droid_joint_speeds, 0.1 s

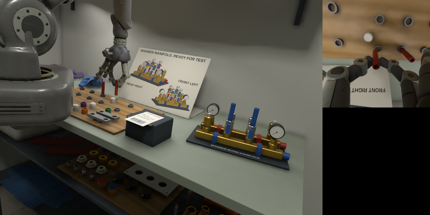R joints -34 40 32 97 -39 58 -67, 355 498 102, -2 4 -100, -60 80 4, 9, tips 0 -18 175, 30 107 171, 0 14 177, -30 113 166. Torso joints 755. Camera 172 -561 330, 36 88 -30, 93 -34 12

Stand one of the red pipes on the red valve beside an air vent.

[0.40, -0.14, 0.04, 0.03, 0.06, 0.13, -0.46, 1.00, 0.000, 0.000, 0.000, 0.000, 0.000, 0.000, 0.000, 0.000, 0.000, 0.000, -0.023, 0.018, -0.001]
